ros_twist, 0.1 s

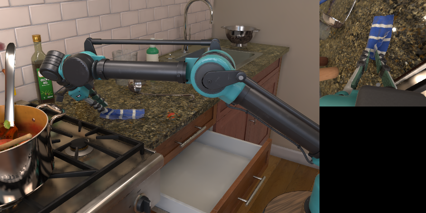R 908 391 954, 19 -64 -75, -80 35 -50, 18. Camera -126 761 1414, 79 -47 -39, -51 -86 0

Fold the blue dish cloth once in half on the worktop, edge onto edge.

twist: {linear: {x: -0.013, y: -0.001, z: 0.055}, angular: {x: 0.34, y: 0.33, z: 0.36}}
gripper: {position: 0.026}
